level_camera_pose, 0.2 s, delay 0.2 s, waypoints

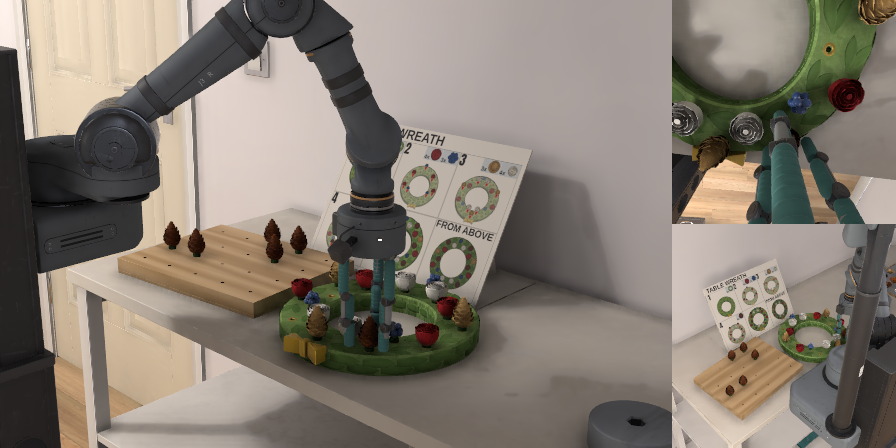R 54 592 1327, 0 100 0, 98 0 18, 45. Camera 649, 0 30 95, 100 -1 0
R513648582500600500598500518045

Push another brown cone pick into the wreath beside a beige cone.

R511633589500600500598500519045
